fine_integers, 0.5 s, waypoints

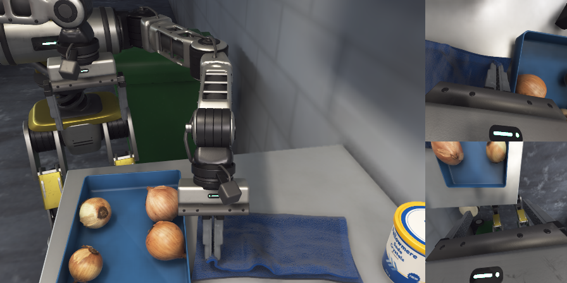R 401 44 1050, 0 0 -100, 0 -100 0, 110. L 681 192 918, 35 -12 -93, -32 -95 0, 3. Camera 1035 47 1390, -78 31 -55, 36 93 2
40113,4448,105033,31415,-16,2,11000,68099,19213,91835,29815,-4969,5740,311

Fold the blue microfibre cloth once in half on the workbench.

40115,4440,105031,31417,-15,-3,11000,68071,18233,91568,29548,-5864,5689,0
